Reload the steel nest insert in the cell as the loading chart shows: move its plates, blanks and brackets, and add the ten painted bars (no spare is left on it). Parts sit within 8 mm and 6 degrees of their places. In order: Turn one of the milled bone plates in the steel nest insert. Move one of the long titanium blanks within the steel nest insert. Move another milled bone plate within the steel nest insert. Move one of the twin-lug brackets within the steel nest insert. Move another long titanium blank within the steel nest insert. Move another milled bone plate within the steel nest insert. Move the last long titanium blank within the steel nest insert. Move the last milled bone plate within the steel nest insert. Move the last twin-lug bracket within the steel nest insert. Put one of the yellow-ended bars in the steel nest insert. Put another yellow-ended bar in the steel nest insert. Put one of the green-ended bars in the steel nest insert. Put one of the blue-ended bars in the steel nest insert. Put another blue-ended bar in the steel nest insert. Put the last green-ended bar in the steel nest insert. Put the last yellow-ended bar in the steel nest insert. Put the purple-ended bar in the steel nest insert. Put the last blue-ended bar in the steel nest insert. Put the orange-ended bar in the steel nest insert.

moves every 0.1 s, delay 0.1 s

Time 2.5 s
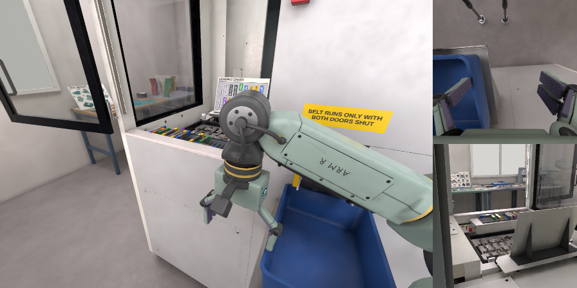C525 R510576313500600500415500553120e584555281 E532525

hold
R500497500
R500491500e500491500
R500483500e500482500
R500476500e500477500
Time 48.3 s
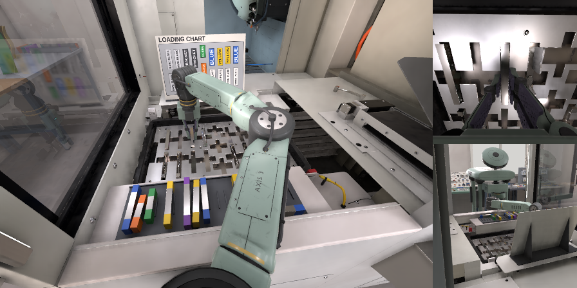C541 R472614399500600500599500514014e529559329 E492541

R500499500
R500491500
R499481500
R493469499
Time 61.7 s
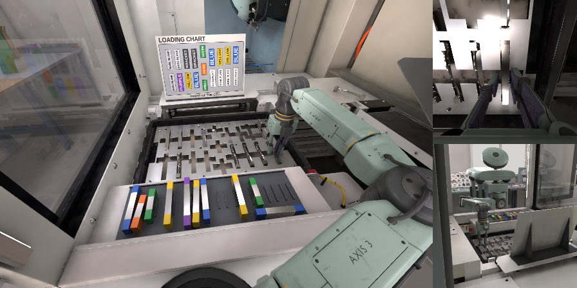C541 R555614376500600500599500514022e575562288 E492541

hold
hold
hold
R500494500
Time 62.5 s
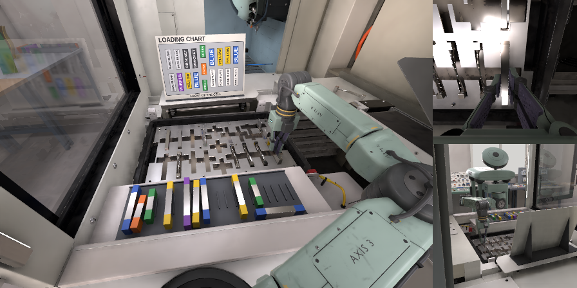C541 R553607375500600500599500513014e574557288 E492541

R452481492
R445489491
R444493490
R443496490
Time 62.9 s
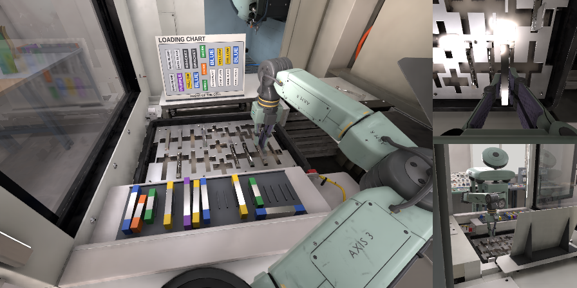C541 R532599372500600500599500514014e571552292 E492541

R444497490
R444499491
R444500491
R444501490
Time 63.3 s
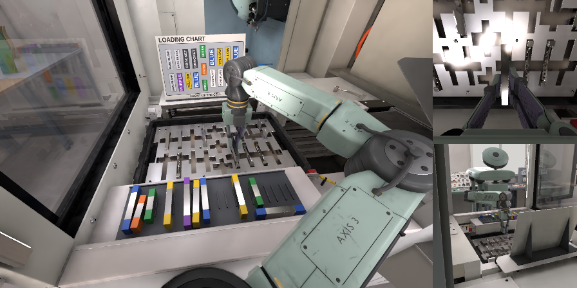C541 R506599367500600500599500513014e564549299 E492541

R443502490e479498523
R444504490
R444505491
R443505490
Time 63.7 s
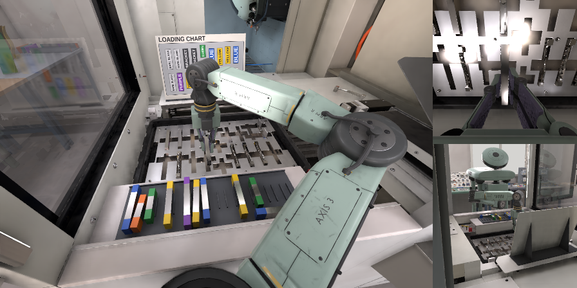C541 R482600363500600500599500513014e554547310 E492541

R443506490
R446508491
R449510492
R459513493
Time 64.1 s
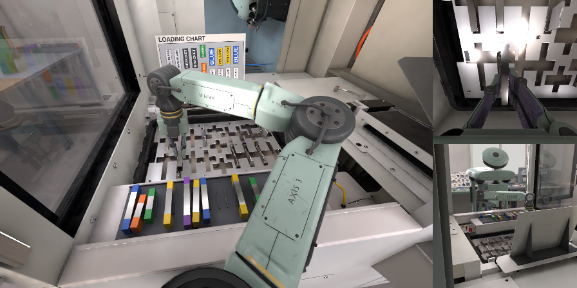C541 R461603359500600500599500514014e540546320 E492541

R474515495
R488512498
R496506499
hold
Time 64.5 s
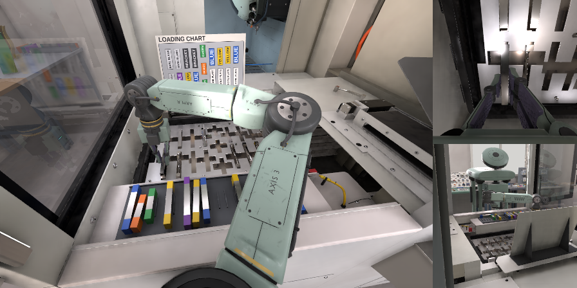C541 R451609358500600500599500513014e535548323 E492541

hold
hold
hold
R500501502
R500503502
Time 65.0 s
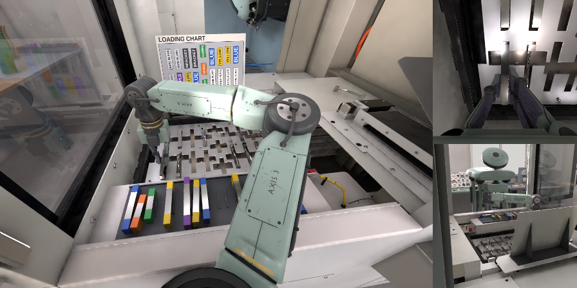C541 R451609358500600500599500514014e535548323 E492541

R500505501
R500505500
R500505500
R500505500
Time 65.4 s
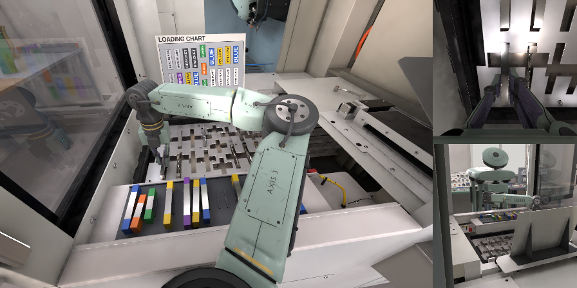C541 R451611358500600500599500514014e535549324 E492541

R500505500
R500505499
R500504499
R500502500
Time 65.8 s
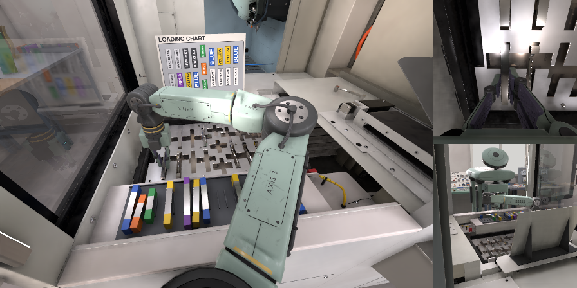C541 R451614358500600500599500514014e535550324 E492541

hold
hold
R500501500500500500514
R500501500500500500510
hold
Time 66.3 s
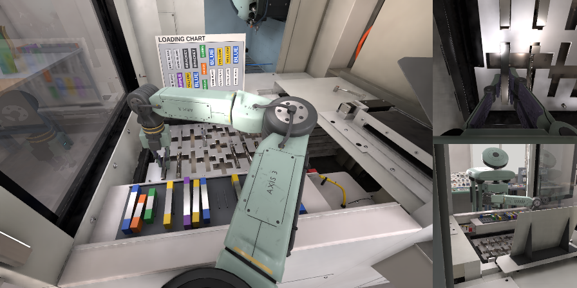C541 R451614358500600500599500514018e535550324 E492541

hold
hold
hold
R500497500
R500490500
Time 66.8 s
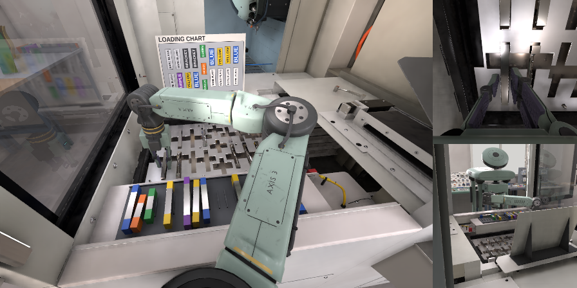C541 R451613358500600500599500514024e535550324 E492541

R505483497
R515479488
R525482480
R529491475e530497480
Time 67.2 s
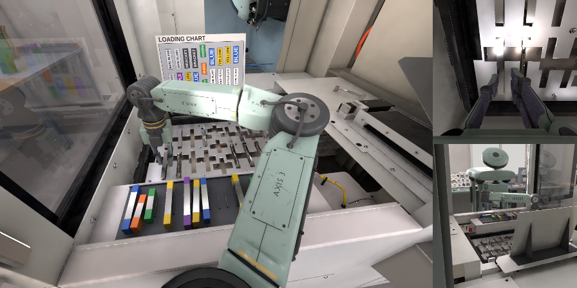C541 R457606353500600500599500514024e541546319 E492541

R528501477
R520508484
R512510491
R505506496
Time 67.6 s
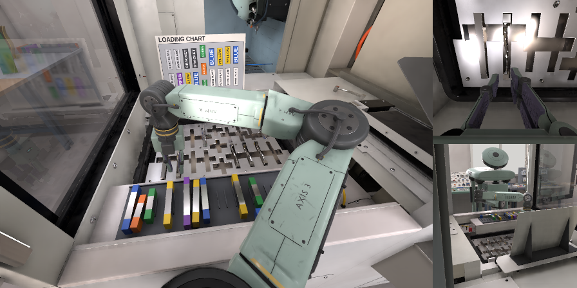C541 R465608346500600500599500514024e550547313 E492541

hold
R500500500
hold
R500503500
R500509499
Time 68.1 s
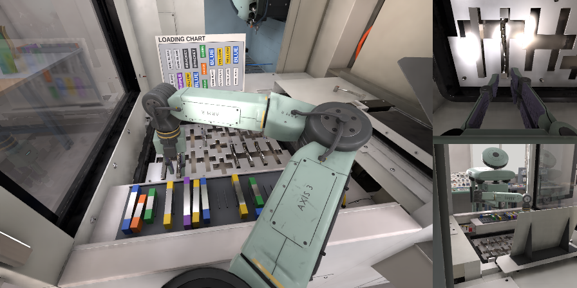C541 R466608346500600500599500514024e550548313 E492541

R500513498
R500512499
R500509499
hold
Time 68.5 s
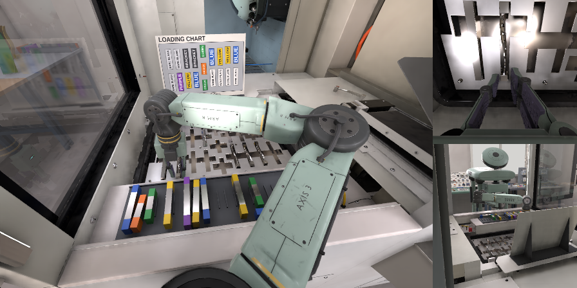C541 R466613345500600500599500514024e551549314 E492541

hold
hold
R500500500500500500476
hold
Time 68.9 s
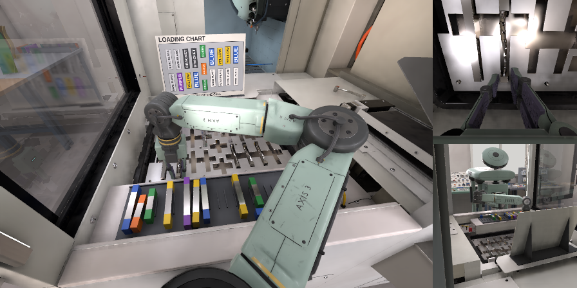C541 R466614345500600500599500514023e551550314 E492541

hold
hold
hold
hold
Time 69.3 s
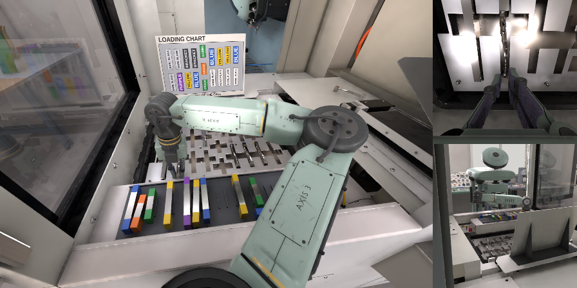C541 R466614345500600500599500514014e551550314 E492541

R500496500
R500487500
R505477501
R518469504
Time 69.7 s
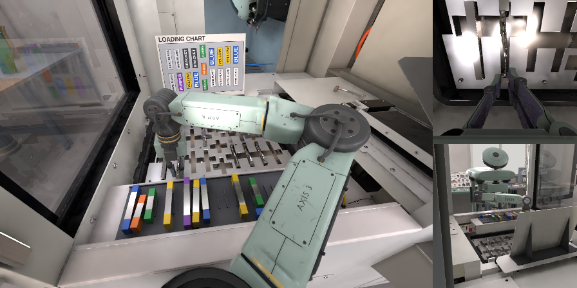C541 R468607345500600500599500514013e551547312 E492541

R533469507
R544477508
R552485509
R555492510
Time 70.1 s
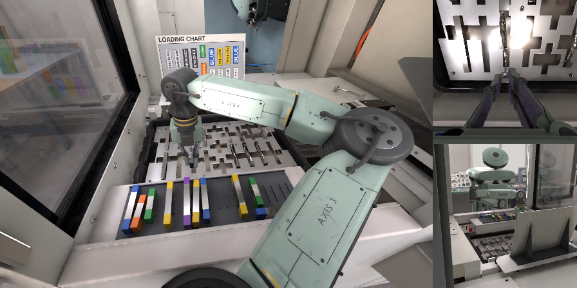C541 R487598349499600500599501514013e561546302 E492541

R556496511
R556499511e523512474
R555501511
R556503511
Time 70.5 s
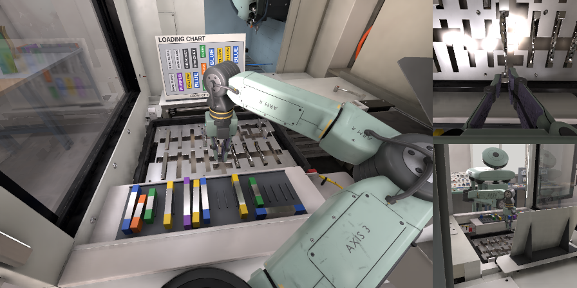C541 R511598354499600500599501514013e571551290 E492541

R556505510
R555506510
R554508510
R554509510
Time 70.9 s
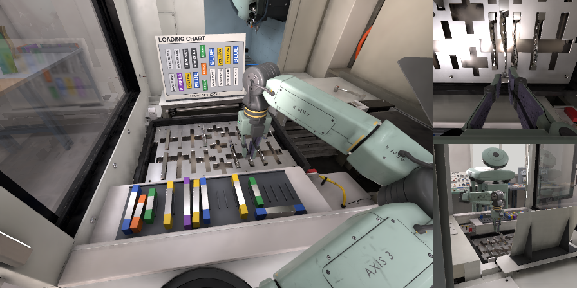C541 R531600358499600500599501514013e577555281 E492541

R554511510
R551513510
R543514509
R530514506
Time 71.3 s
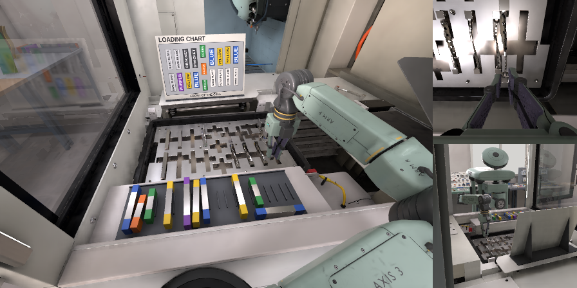C541 R553605362499600499599501514013e580560277 E492541

R517512503
R507506502
R502501501
hold
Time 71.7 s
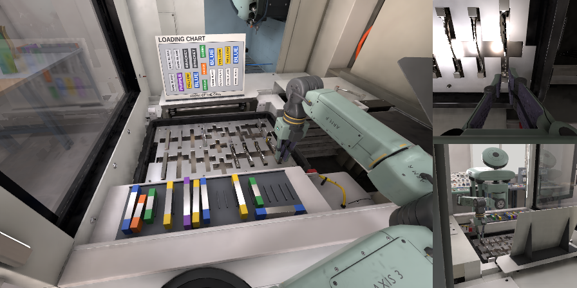C541 R557608363500600500599500514013e580561276 E492541

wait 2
R500501499500501500500
R500503499
R500505499501501500500
R500506500
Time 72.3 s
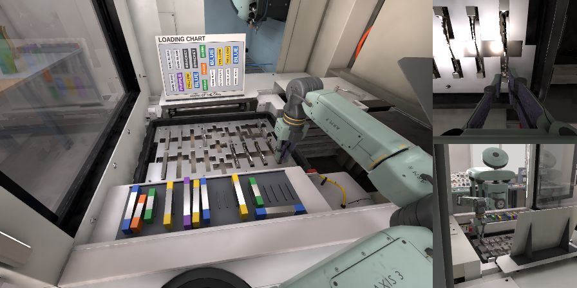C541 R557610362500600500599500512013e581562276 E492541

R500506500
R500506500
R499506500
R500505500
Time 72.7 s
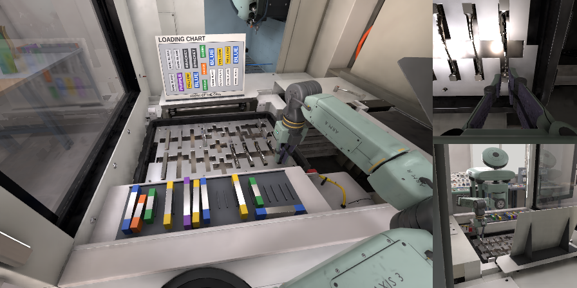C541 R557612362500600501599500512013e581563275 E492541

R500505500
R500504500
hold
hold
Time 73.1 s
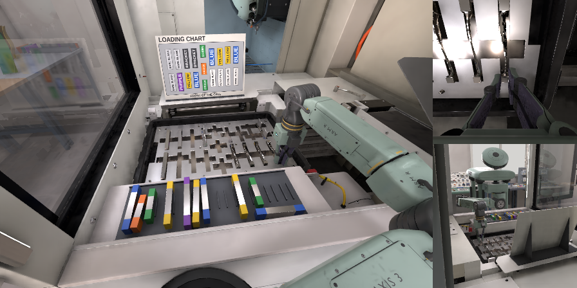C541 R557614362500600501599500512013e581564275 E492541

R500501500500500500514
R500501500500500500511
hold
hold
hold
